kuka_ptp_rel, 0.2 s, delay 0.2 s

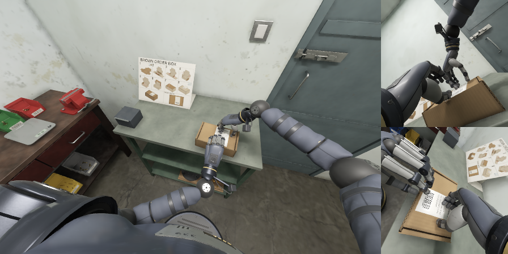R joints 64 28 -74 78 84 -61 -32, 576 -62 927, -2 -8 -100, 27 96 -9, 40, tips 15 19 124, 21 75 125, 4 74 125, -12 75 122, -28 77 109. L joints 1 7 -53 98 -99 -49 97, 491 -32 948, 91 -7 -42, -42 3 -91, 30, tips 15 -24 124, 21 -69 126, 4 -69 125, -12 -69 122, -27 -72 109. Torso joints 768. Base. Head 15 50. Camera 122 19 1475, 62 17 -77, 26 -97 0

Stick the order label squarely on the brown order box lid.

R: PTP_REL {A1 1.10, A2 -1.08, A3 0.78, A4 -2.63, A5 0.96, A6 -1.16, A7 -1.67}
R: GRIP(45.1)
R: SET_middle({middle_x 1.1, middle_y 0.4, middle_z -0.8})
L: PTP_REL {A1 -2.89, A2 3.97, A3 1.64, A4 7.25, A5 2.54, A6 1.35, A7 -2.98}
L: GRIP(30.0)
